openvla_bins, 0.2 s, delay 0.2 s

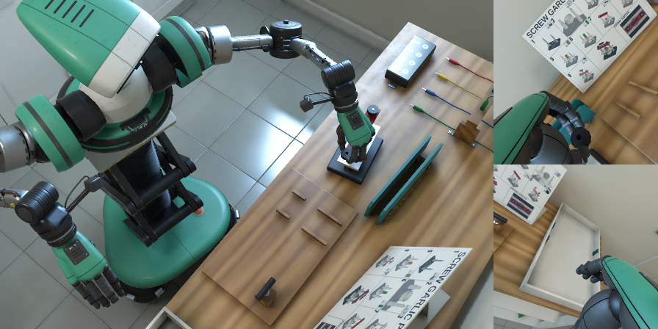R -301 227 1095, 2 50 86, 65 65 -39, 96, tips 15 -12 123, 21 106 124, 4 106 125, -13 107 122, -28 104 102. L 261 -29 1360, 2 51 86, -51 -73 45, 21, tips 15 -27 124, 23 -64 125, 6 -62 125, -10 -42 57, -22 -42 51. Base. Camera 2223, -2 -50 -86

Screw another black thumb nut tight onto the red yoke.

128 128 128 128 128 128 255 128 128 128 128 128 128 128 128 128 128 128 128 128 128 128 134 122 132 128 128 128 17 128 128 128 128 128 128 128 128 128 128 128 128 128 128 128 128 128 128
